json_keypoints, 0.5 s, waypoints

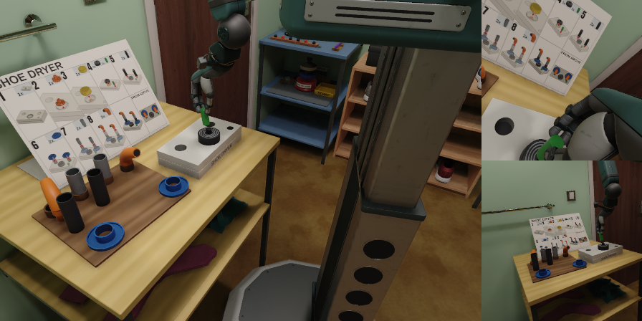R 362 -143 155, -4 17 -98, 77 -63 -14, 13, tips 16 32 124, 24 60 126, 6 60 125. Base. Camera 104 637 577, 15 -79 -59, -98 -20 2
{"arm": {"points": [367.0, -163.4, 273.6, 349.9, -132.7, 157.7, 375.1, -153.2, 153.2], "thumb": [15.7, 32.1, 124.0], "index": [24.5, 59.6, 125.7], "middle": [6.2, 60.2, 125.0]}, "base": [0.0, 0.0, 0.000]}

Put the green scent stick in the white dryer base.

{"arm": {"points": [315.8, -252.0, 245.6, 308.1, -220.6, 129.6, 319.4, -236.9, 126.2], "thumb": [17.3, 45.0, 120.2], "index": [23.0, 52.7, 123.6], "middle": [6.0, 55.1, 122.9]}}
